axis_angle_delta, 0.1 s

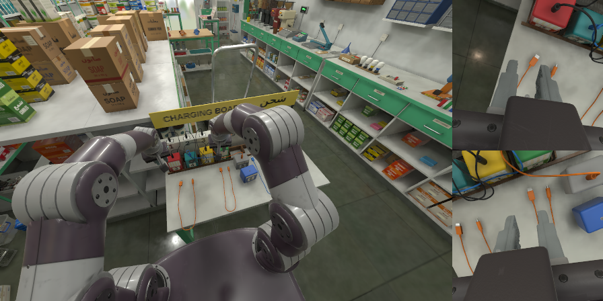R 502 -134 229, 35 -5 -94, -15 -99 0, 26. L 506 136 234, 36 5 -93, 16 -99 0, 26. Base. Camera 18 -22 772, 64 -19 -74, -29 -96 0

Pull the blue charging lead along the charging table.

right position: 0.1 0.1 0.0; rotation: -0.08 0.99 -0.13 0.1
left position: 0.1 0.1 -0.1
base: -0.4 -0.3 0.0
